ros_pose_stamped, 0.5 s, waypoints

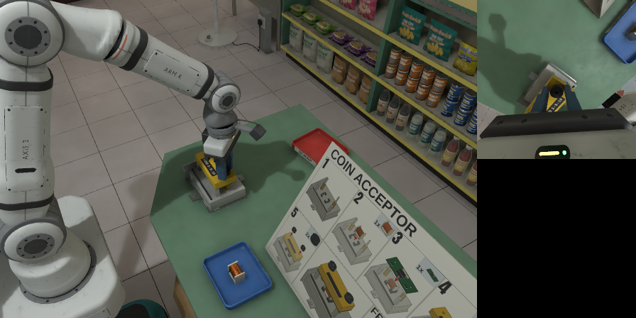R 486 -2 104, 0 0 -100, -76 -65 1, 31. Base. Camera 195 -640 807, 33 64 -69, 87 -49 -4
pose: {position: {x: 0.4856, y: -0.0020, z: 0.1044}, orientation: {x: 0.909, y: -0.416, z: -0.001, w: 0.002}}
gripper: {position: 0.0315}
base: {forward: 0.0000, left: 0.0000, turn_left: 0.000}

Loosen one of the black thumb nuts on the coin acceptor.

pose: {position: {x: 0.4858, y: -0.0020, z: 0.1048}, orientation: {x: 0.561, y: -0.828, z: 0.000, w: 0.000}}
base: {forward: 0.0001, left: 0.0000, turn_left: 0.000}
